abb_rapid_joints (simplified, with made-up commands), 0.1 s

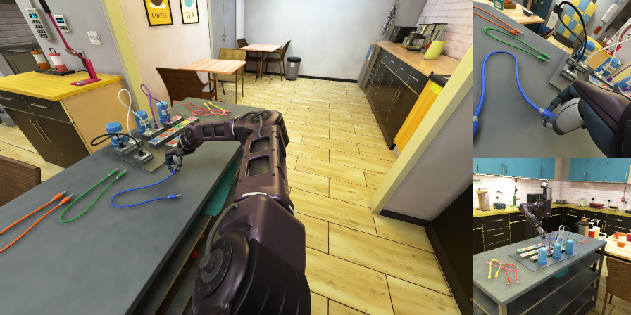R joints 42 95 -63 76 119 -34 -12, 408 -568 34, 6 19 -98, 96 -29 0, 2, tips 14 29 104, 15 50 104, 6 38 53, -9 36 47, -19 35 42. Torso joints 632. Base. Head -78 37. Camera 68 -89 507, 16 -78 -60, -98 -20 0
MoveAbsJ [41.6,95.0,-63.5,75.9,118.9,-34.1,-11.6], v10, fine, tool0;
g_MoveTo 2.5;
Set_thumb [14.1,29.2,103.7];
Set_index [14.6,50.5,104.0];
Set_middle [5.6,38.1,52.8];
Set_ring [-8.8,35.9,46.7];
Set_little [-18.6,35.0,42.4];
Set_torso [631.9];
Set_base [0.0,0.0,0.0];
Set_head [-78.2,37.1];

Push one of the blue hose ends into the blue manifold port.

MoveAbsJ [43.6,91.9,-63.6,69.1,126.5,-40.9,-28.8], v300, fine, tool0;
g_MoveTo 0.1;
Set_thumb [15.6,44.4,98.2];
Set_index [16.2,35.6,97.9];
Set_middle [5.6,38.1,53.2];
Set_ring [-9.1,36.3,47.3];
Set_little [-18.1,35.0,42.8];
Set_base [0.0,-0.2,0.0];
